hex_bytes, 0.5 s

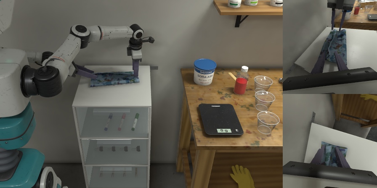R -31 846 1392, -2 98 17, 14 17 -97, 44. L -263 842 1348, 73 58 37, 45 -1 -89, 40. Camera 1095, 0 58 81, 100 0 0

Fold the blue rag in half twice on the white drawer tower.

8007737D5800800800A898627807F8800800800AFC
